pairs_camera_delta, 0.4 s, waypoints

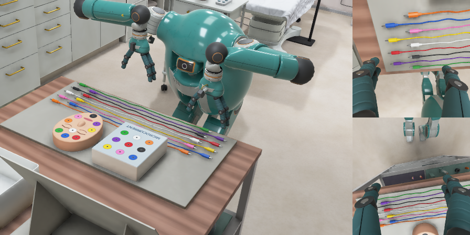R -154 -185 1782, -9 84 53, 80 38 -46, 126, tips 0 -75 146, 12 74 147, -12 74 147. L 107 -7 1544, -9 84 53, -80 -38 46, 126, tips 0 75 145, 12 -74 147, -12 -74 147. Base. Camera 912, 9 -84 -53

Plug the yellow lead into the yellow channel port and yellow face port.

R: position x=-3 y=+1 z=-1 rotation rx=+0.1 ry=+0.1 rz=-0.1 | L: position x=-3 y=+1 z=-1 rotation rx=+0.1 ry=+0.1 rz=-0.1 | base forward=+39 left=-22 turn_left=+7.7
